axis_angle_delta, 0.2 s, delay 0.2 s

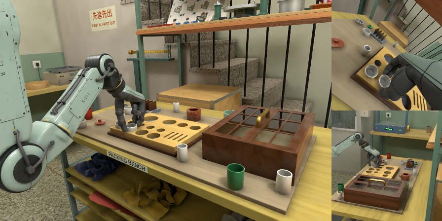R 469 25 62, 0 0 -100, 100 -8 0, 45, tips 19 22 149, 31 86 150, 9 87 150, -13 51 67. Base. Camera -151 -499 351, 82 49 -29, 50 -87 -5

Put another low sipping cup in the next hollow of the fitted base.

position: 0.8 0.6 2.6; rotation: 0.01 -0.03 1.00 1.5; gripper: 6.5; thumb: 0.0 -0.9 0.0; index: 0.0 1.1 0.0; middle: 0.0 1.1 0.0; ring: 0.0 -0.3 1.2
base: 0.0 0.0 0.0
